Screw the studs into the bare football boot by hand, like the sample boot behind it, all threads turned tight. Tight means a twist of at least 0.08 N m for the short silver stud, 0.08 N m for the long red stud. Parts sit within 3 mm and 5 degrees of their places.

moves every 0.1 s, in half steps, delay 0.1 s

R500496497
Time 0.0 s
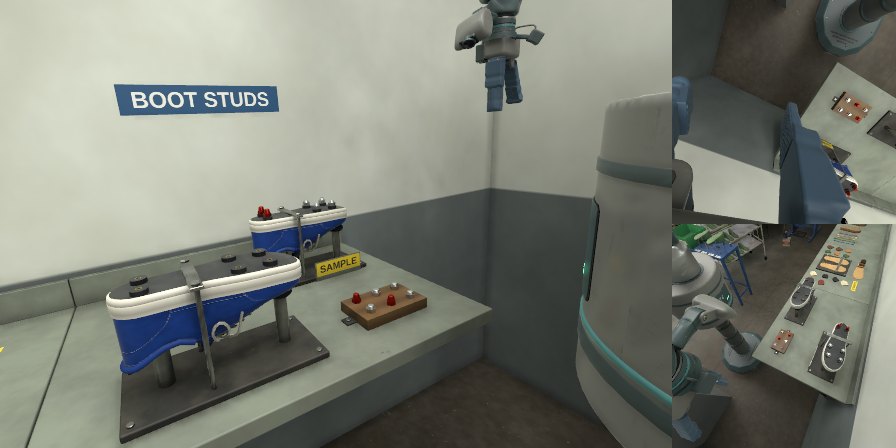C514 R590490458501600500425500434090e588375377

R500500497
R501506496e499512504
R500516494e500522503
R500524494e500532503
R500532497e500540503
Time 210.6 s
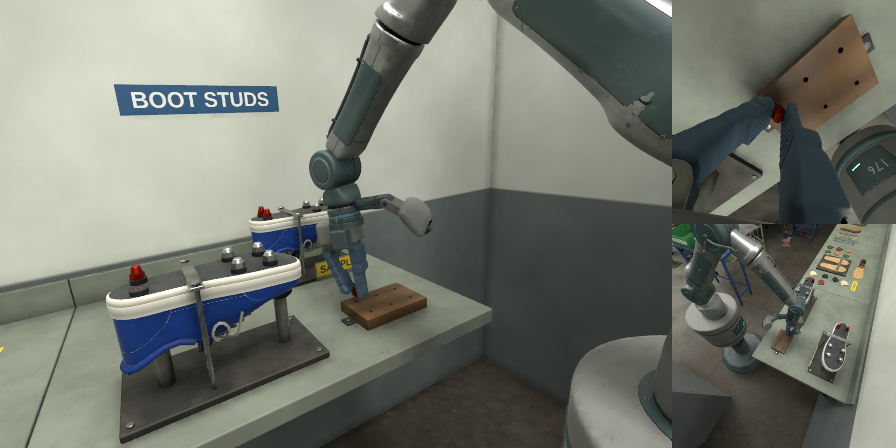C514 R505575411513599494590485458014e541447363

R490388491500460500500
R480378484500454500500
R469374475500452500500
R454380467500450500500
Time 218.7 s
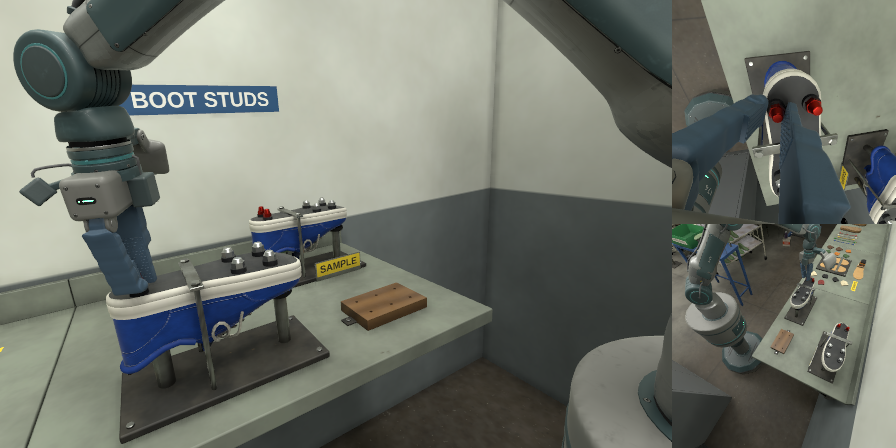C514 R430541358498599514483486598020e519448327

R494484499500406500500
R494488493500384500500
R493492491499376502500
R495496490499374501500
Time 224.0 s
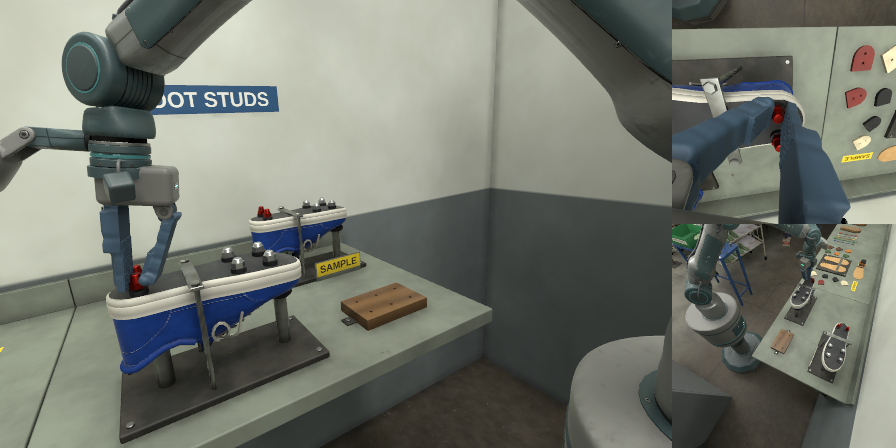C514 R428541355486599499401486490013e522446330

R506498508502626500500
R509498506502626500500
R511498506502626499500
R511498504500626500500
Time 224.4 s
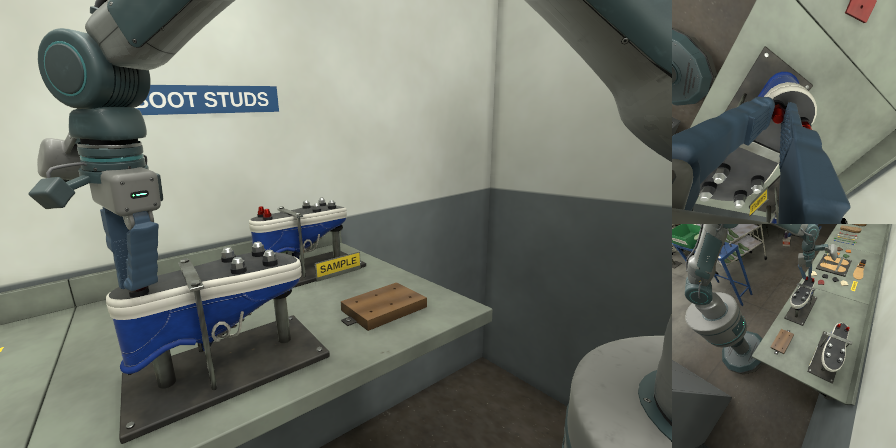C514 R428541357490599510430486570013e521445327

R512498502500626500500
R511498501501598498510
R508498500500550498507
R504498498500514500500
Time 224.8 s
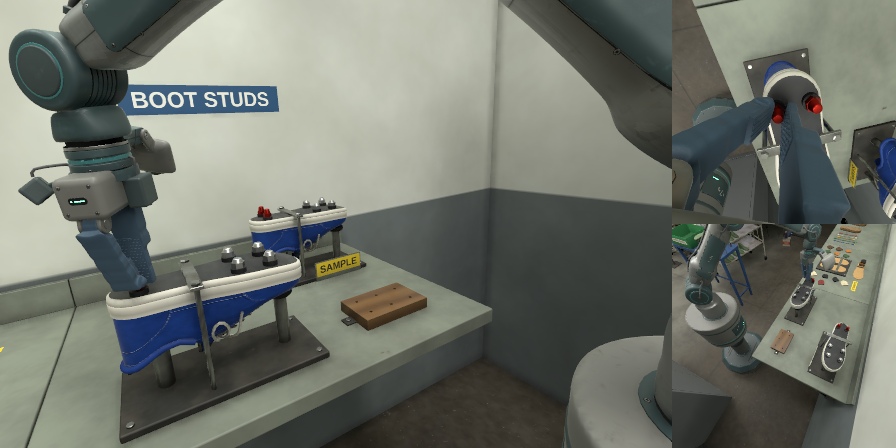C514 R430541358500599514499486599013e518448327

hold
hold
hold
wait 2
R502492500500480500500
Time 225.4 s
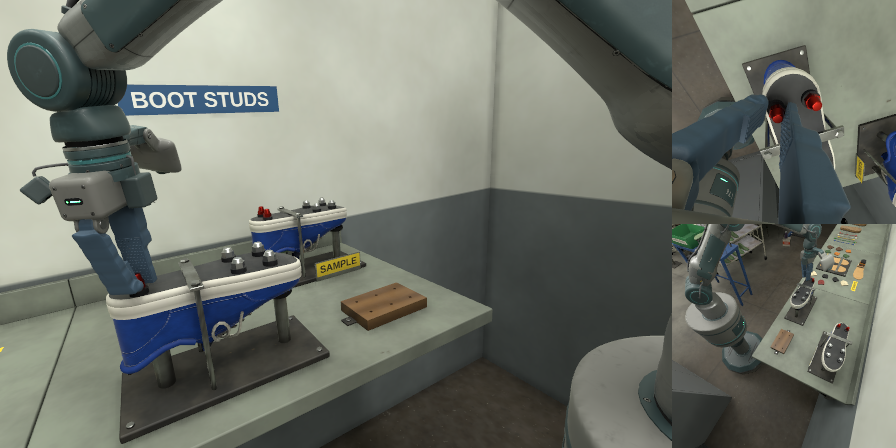C514 R430541358500599514501486599020e518449327

R498486502500454500500
R496482500500420500500
R494486497500392500500
R493490496500378500500
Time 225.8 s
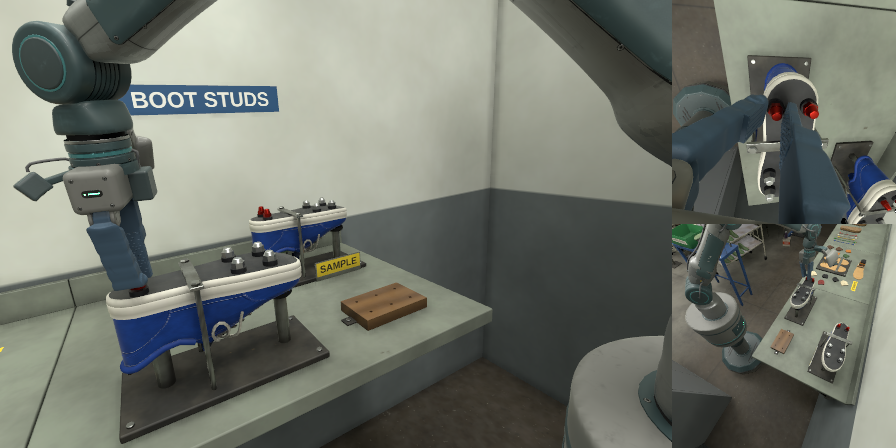C514 R429539358496599514462486592020e519447327

R493494492499374502500
R495496490499374501500
R499496488498374501500
R502498488498376501500
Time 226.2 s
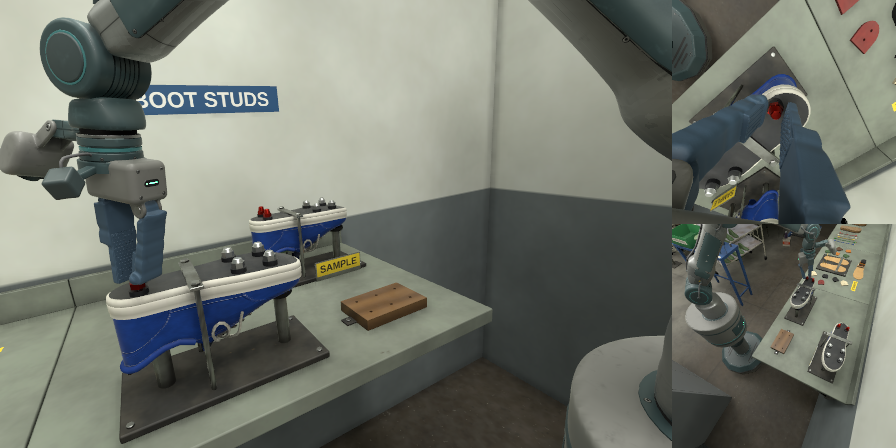C514 R427539356487599505405487528020e522445328

R504498489498376500500
R507498488498374500500
R509496490498374499500
R512498491498376499500
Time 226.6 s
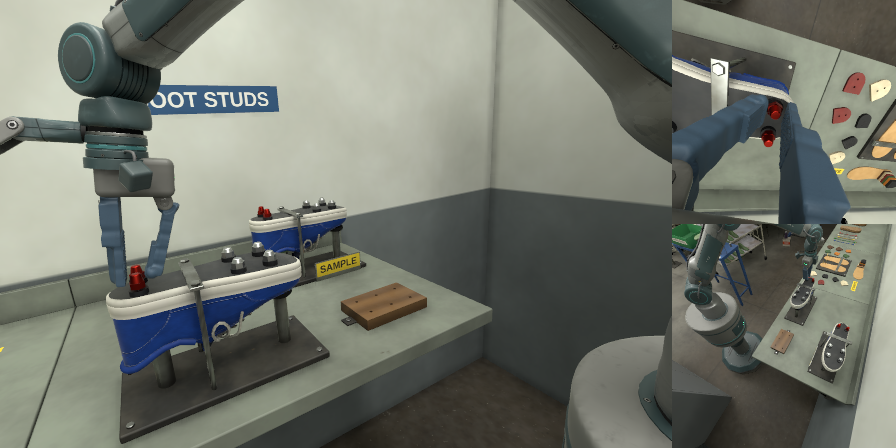C514 R428539353489599493418487444020e521446330

R512498492497376500500
R514498495498374501500
R514496498500374500500
R514496502500376498500
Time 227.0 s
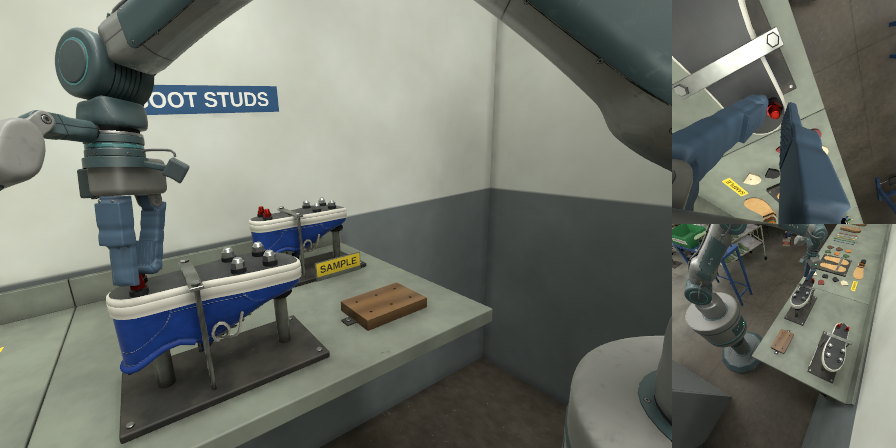C514 R430539352499599487491487401020e518450332

R514496503500376498500
R513498506500376500500
R512498507500374500500
R511498509501374498500
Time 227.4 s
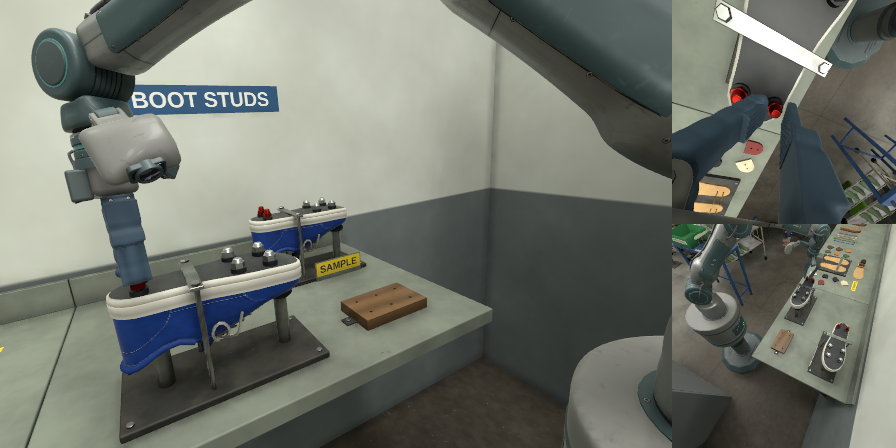C514 R432539353510599491571487431020e514453332

R507498510502376499500
R505500511500376500500
R504504511500380500500
R502508508500404500500
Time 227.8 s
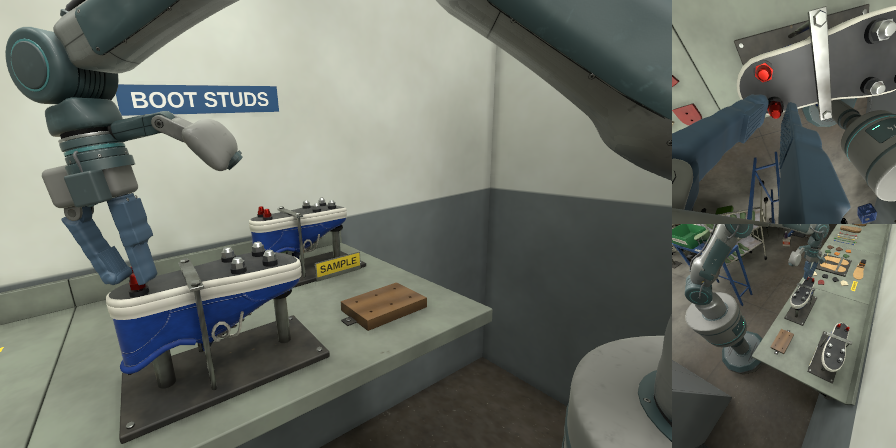C514 R433539355514599502598486511020e513454330

R499510504502436500500
R501506503503468499500
R502500501
R503498499500500500500
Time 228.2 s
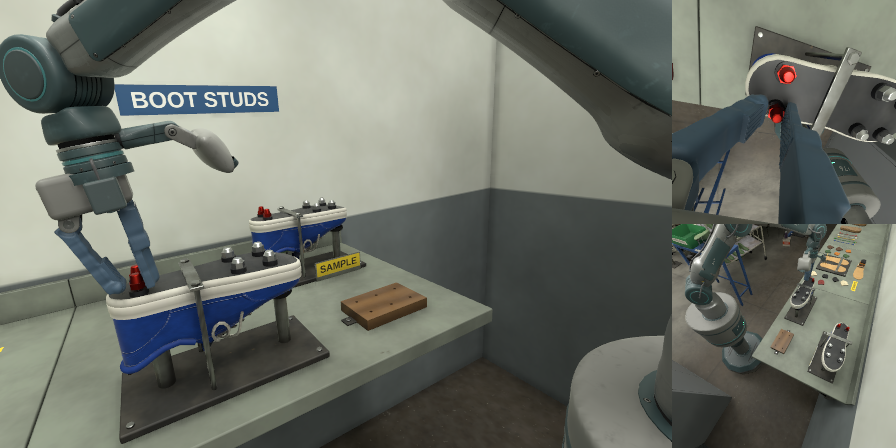C514 R432541357513599508586485549020e513454329

hold
R504496500499500502489
hold
hold
R504498500
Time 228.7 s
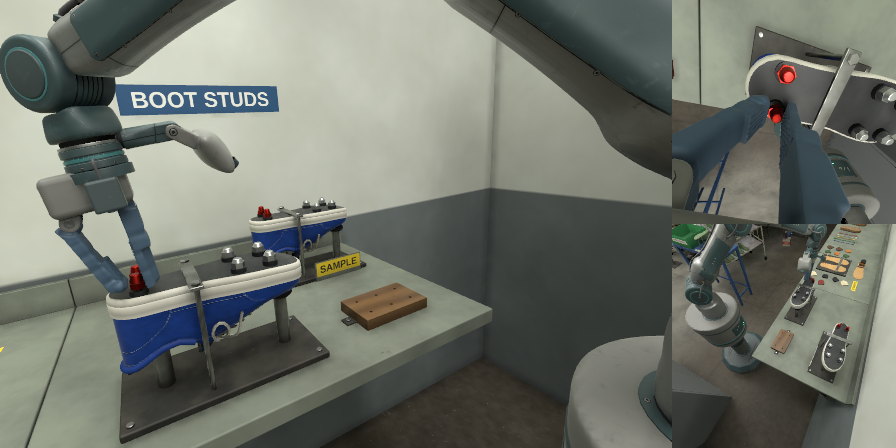C514 R432541356512599507586486549015e513453329

R504498500500510500500
R505498496500550500500
R505498491500596500500
R504498491500622500500
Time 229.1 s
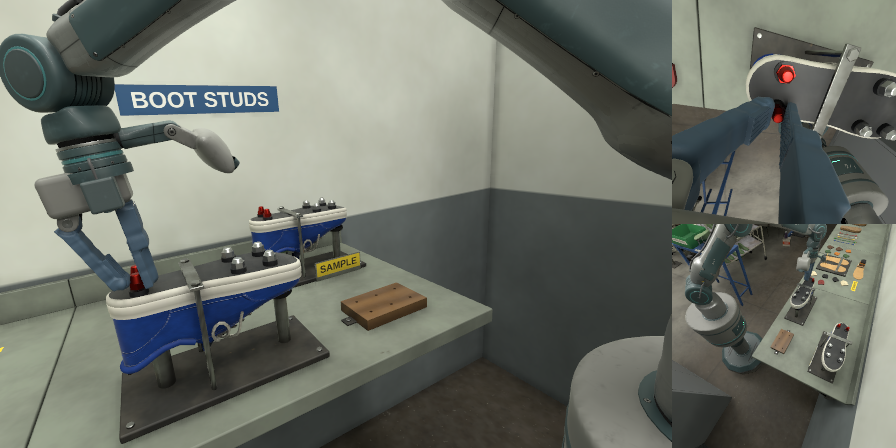C514 R432541356513599506591486538013e513454329

R502498490500626500500
R502498492500626500500
R500498492500626500500
R499498494500626500500
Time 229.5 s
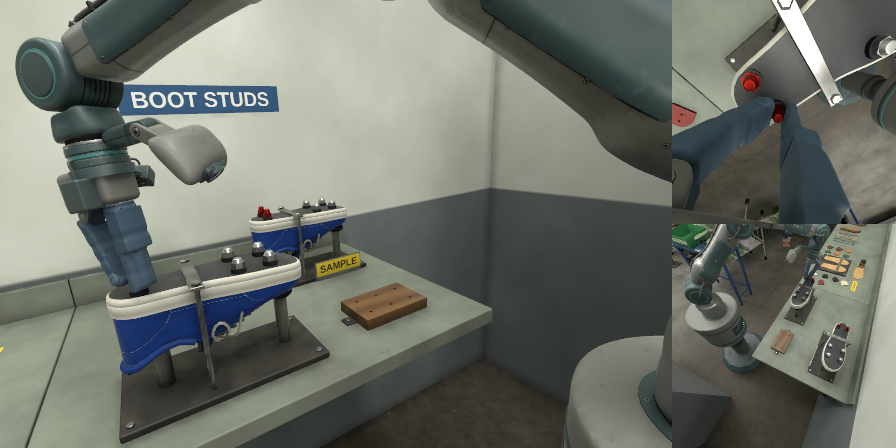C514 R432541354512599495588486454013e513455332

R498498494500624500500
R495498496500626500500
R496500498500626500500
R496500499500626500500
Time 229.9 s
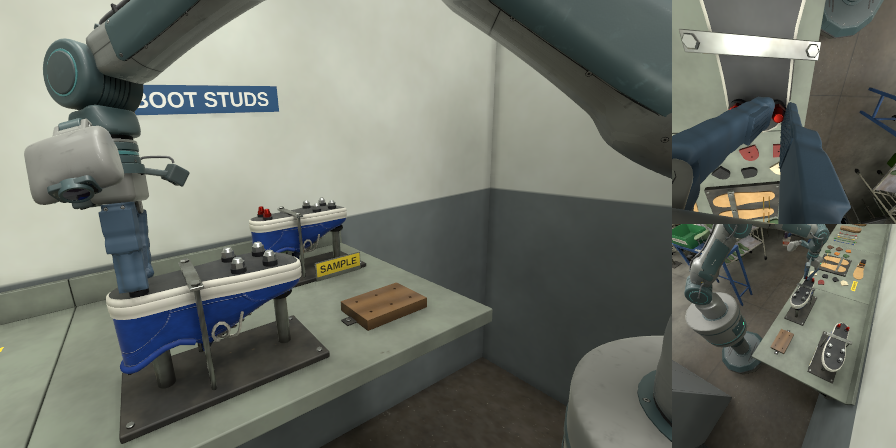C514 R430541353503599487519487403013e515453333

R496500502500626500500
R497500503500626502500
R498500505501626502500
R499500506500624500500
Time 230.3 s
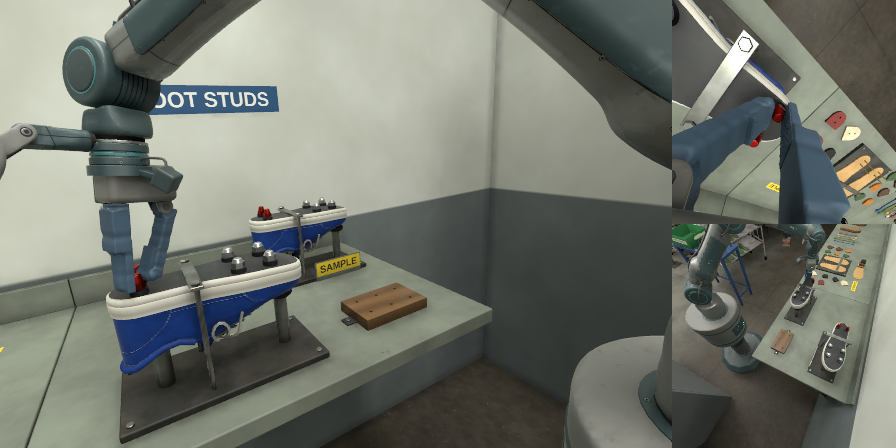C514 R428541354492599490436487424013e520448332

R502500507500624500500
R504500506501626498500
R504500507502626500500
R508498506502626500500
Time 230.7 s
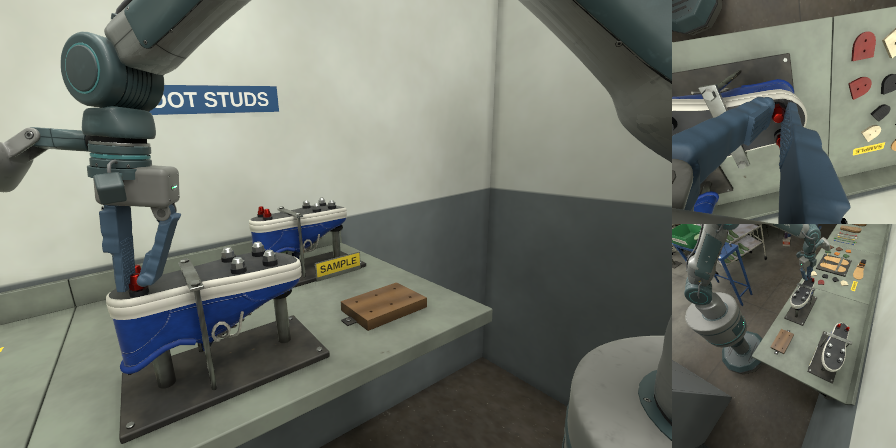C514 R428541355487599500401487502013e522446329

R510498506502626500500
R511498504500626500500
R510498503500616500510
R507498501500576500507
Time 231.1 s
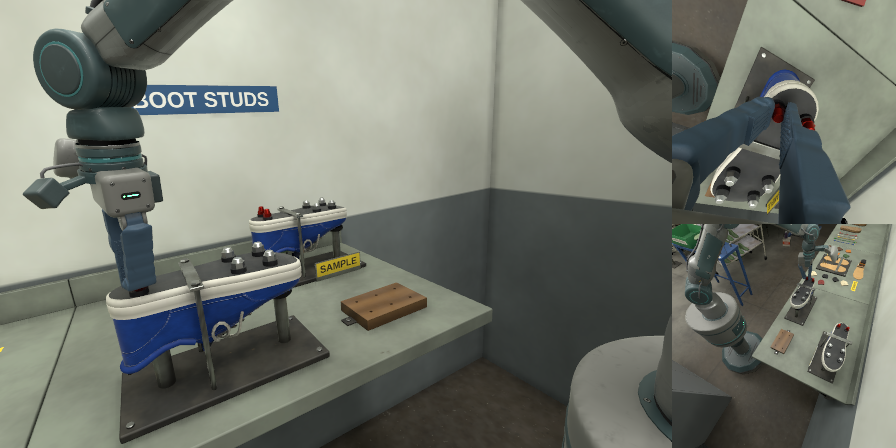C514 R429541357492599511440486579013e521446327

hold
hold
R503500497
hold
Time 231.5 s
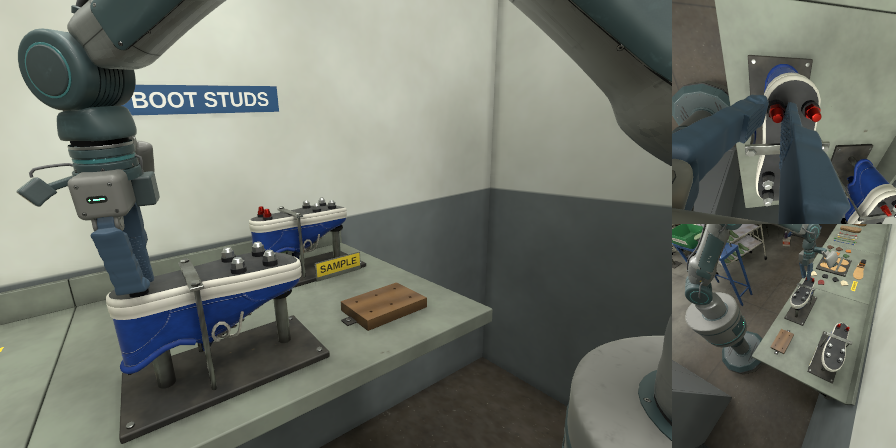C514 R429541358496599513470486594020e519447327

hold
R501492498500480500500
R498486499500456500500
R497484497500424500500
R497488496500400500500
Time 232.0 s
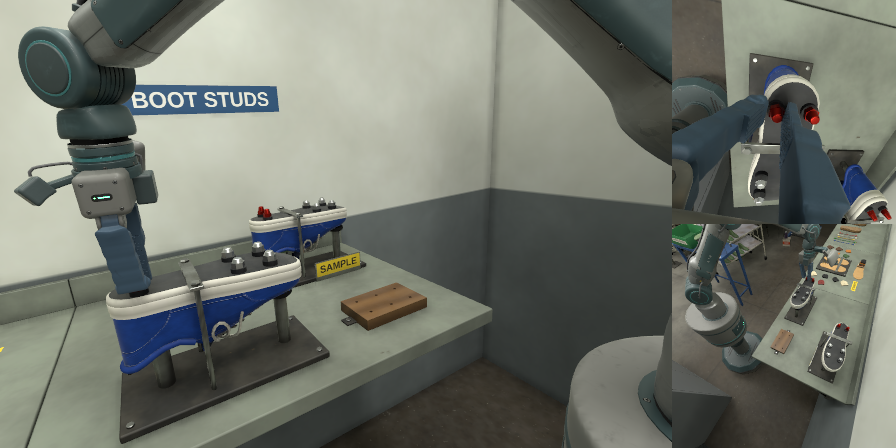C514 R429540357495599513457486589020e520447327

R496492492500386500500
R496492490499384501500
R498496489498384501500
R501498491498384501500
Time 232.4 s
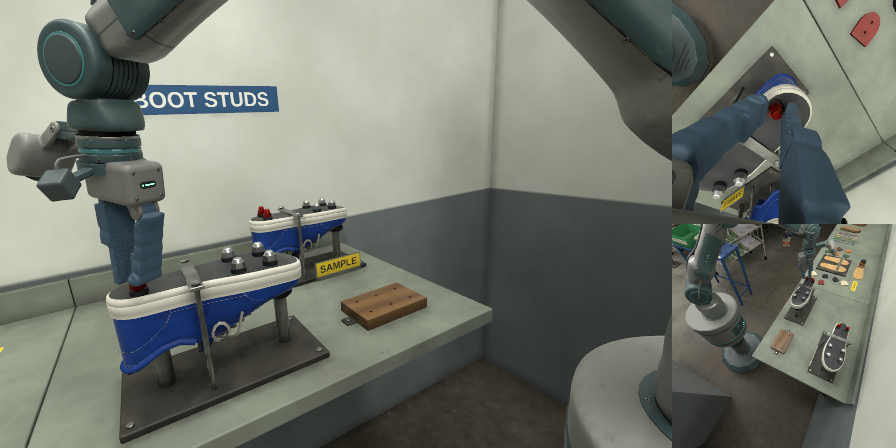C514 R427539356488599506407487535020e522445328

R505498489498384500500
R507496488498384500500
R509496490498384499500
R509498491498384499500
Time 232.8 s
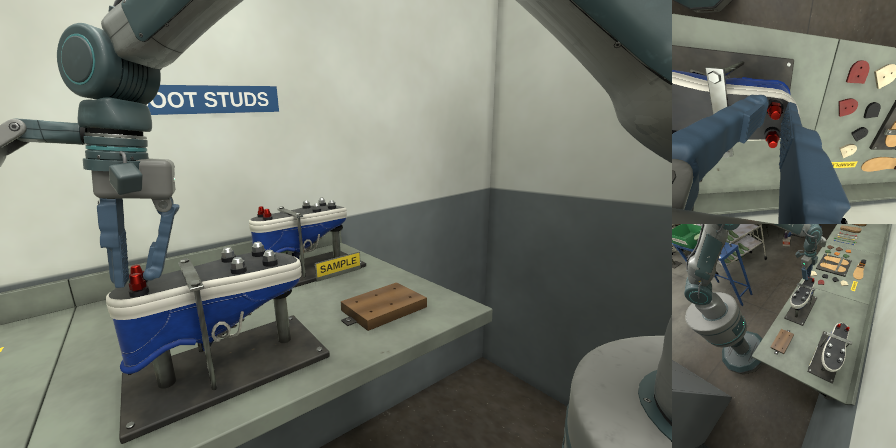C514 R428539354488599495411487456020e521446330

R511498493499384502500
R513498494498384501500
R514496497500386500500
R515498500499386498500
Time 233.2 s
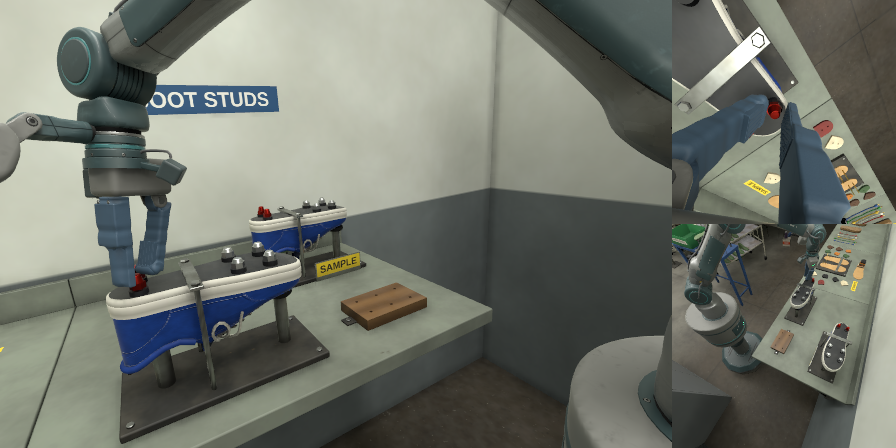C514 R429539352496599488472487405020e519449332

R514498501500384498500
R514498504500384498500
R511496504500384500500
R510496506500384500500
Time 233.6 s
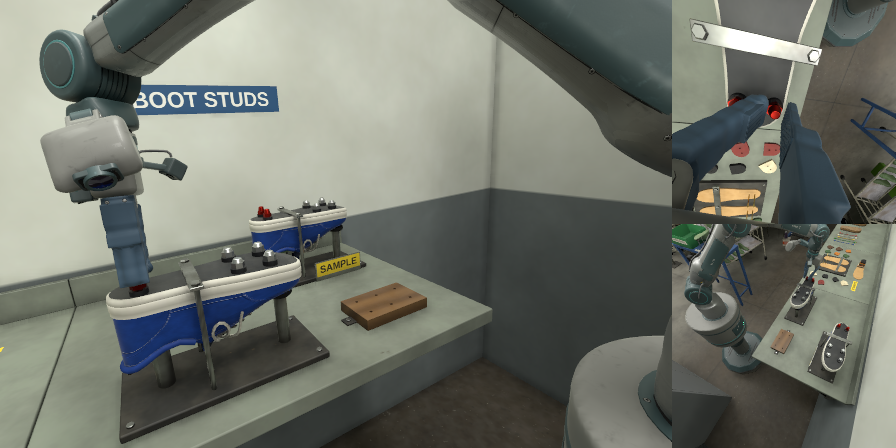C514 R431539353507599489550487415020e515453332

R510498510500384500500
R507498510502386499500
R505496511501386497500
R504496509500386500500
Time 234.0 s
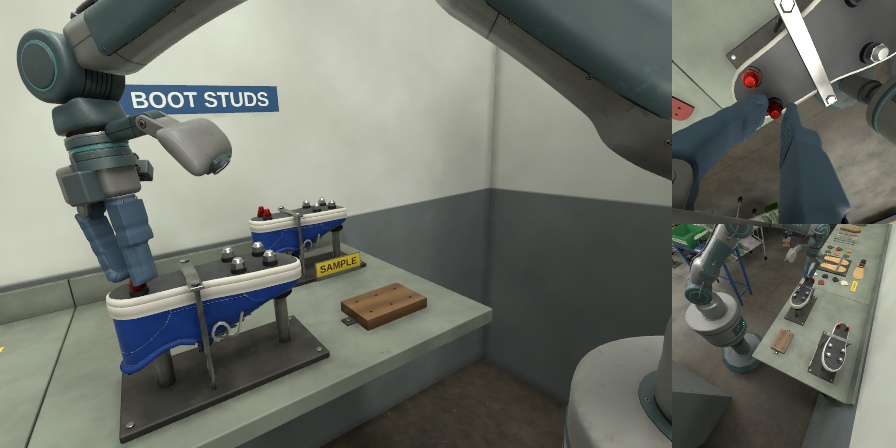C514 R433539355513599497597486479020e513454331

R502500510500384500500
R500504510500388500500
R498510505502410501500
R496510502502438501500
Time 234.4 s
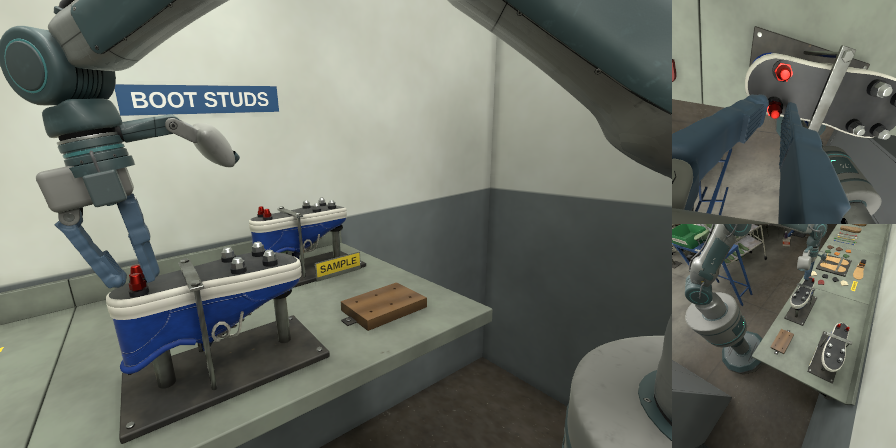C514 R433540357512599508582485556020e514453329

R500504500501468501500
hold
R503498500
hold
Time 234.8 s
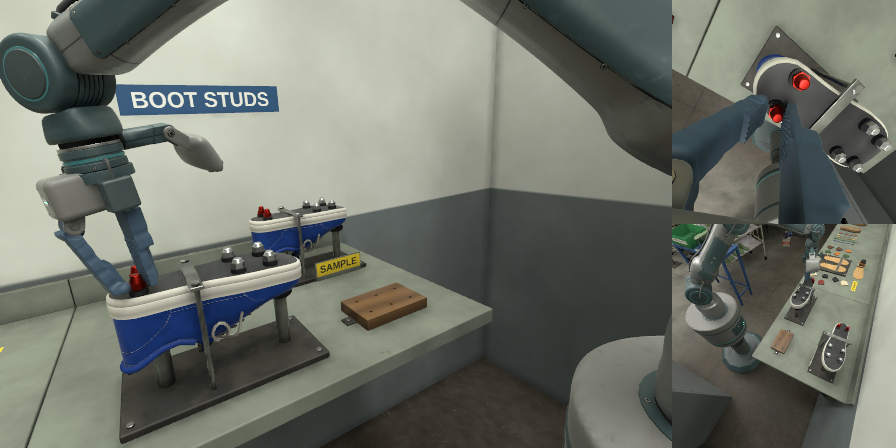C514 R432541357509599511562485577020e514452328

R503498500500502500489
hold
hold
hold
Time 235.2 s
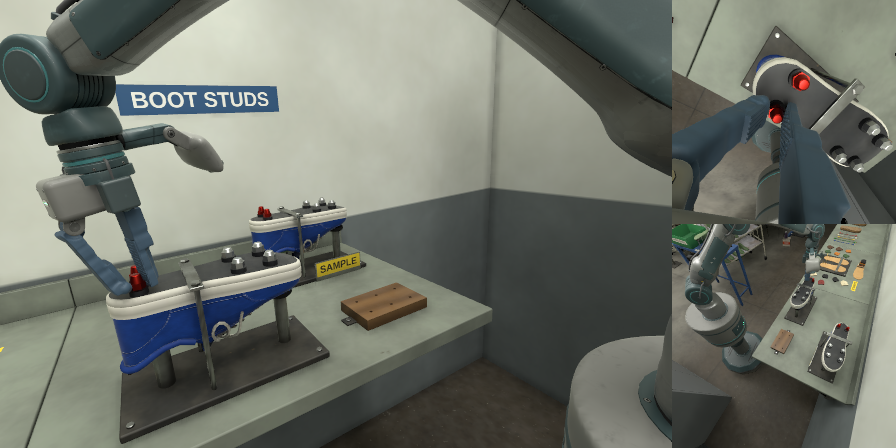C514 R432542357509599511563485576015e514452328

R504496499500508500500
R506496498500550500500
R508496494500594500500
R507496490501620501500
